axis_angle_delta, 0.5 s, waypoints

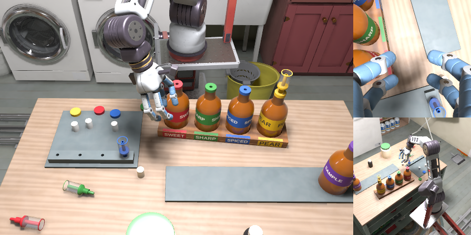R 821 -116 205, 16 37 -91, 94 -33 3, 41, tips 18 -29 147, 18 29 147, -18 29 146, -18 -29 146. Base. Camera 1468 -141 862, -68 6 -73, 8 100 1

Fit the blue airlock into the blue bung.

position: 2.9 -11.7 -7.3; rotation: -0.92 0.39 0.08 24.1; gripper: 4.2; thumb: 0.0 0.0 0.0; index: 0.0 0.0 0.0; middle: 0.0 0.0 0.0; ring: 0.0 0.0 0.0
base: 0.0 0.0 0.0
